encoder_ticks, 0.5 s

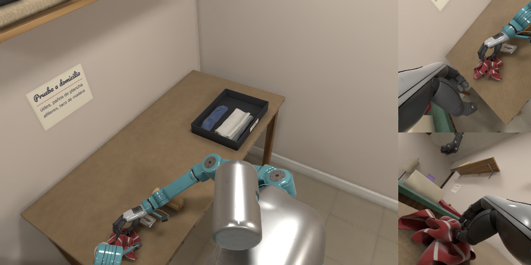R joints 81 12 -109 57 46 27 41, 604 94 862, 22 69 -69, 36 60 71, 18, tips 15 31 124, 21 64 125, 4 63 125. L joints 76 59 -48 130 68 -95 50, 452 236 1023, -9 2 -100, -98 18 9, 40, tips 15 -19 124, 21 -74 125, 4 -74 125. Torso joints 265. Base. Camera -71 410 2006, 43 -59 -68, -84 -55 -6
2965,2183,804,2702,2574,2358,2512,18,15,31,124,21,64,125,4,63,125,2908,2720,1501,3523,2820,972,2618,40,15,-19,124,21,-74,125,4,-74,125,265,0,0,2048

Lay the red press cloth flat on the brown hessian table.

2965,2166,782,2665,2579,2384,2578,3,16,37,124,21,55,125,4,55,125,2908,2720,1501,3523,2820,972,2618,40,15,-19,124,21,-75,125,4,-75,125,265,0,0,2048
